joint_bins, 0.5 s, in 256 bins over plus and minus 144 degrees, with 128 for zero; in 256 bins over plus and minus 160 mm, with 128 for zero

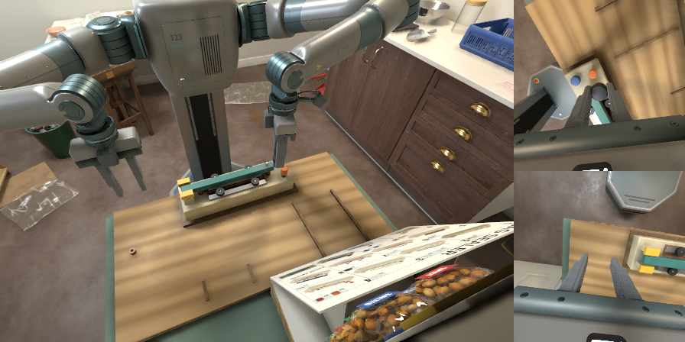R joints 87 57 -78 128 -86 98 71, 475 -279 172, 0 0 -100, 0 100 0, 46. L joints 110 32 -109 119 100 -75 -24, 509 123 166, 1 0 -100, 96 -29 1, 31. Torso joints 673. Base. Camera 982 -131 688, -63 25 -73, 36 93 0

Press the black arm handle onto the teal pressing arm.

128 128 128 128 128 128 128 92 127 126 128 131 127 129 132 0 128 128 128 128
